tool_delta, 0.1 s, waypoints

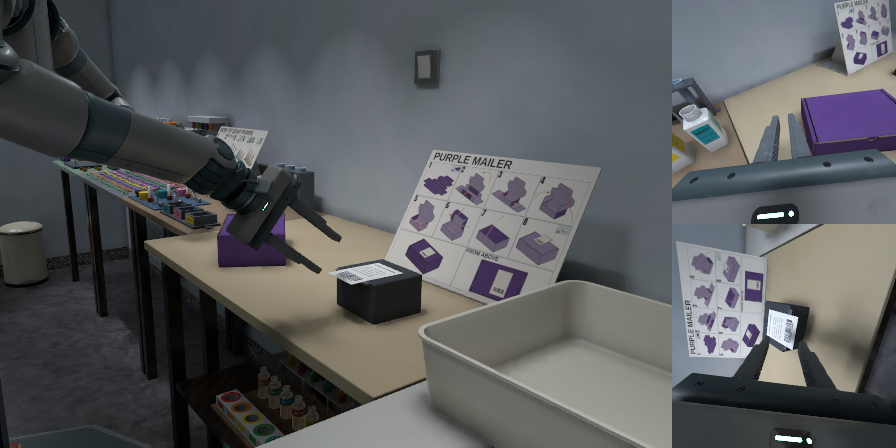R -22 259 929, 66 63 42, -53 78 -33, 54. L -289 244 1533, 89 46 8, 11 -3 -99, 16. Base. Camera 386, 0 22 98, 100 0 0

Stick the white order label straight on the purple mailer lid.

R511500505501501500500 L500500500500500500500 B500500500
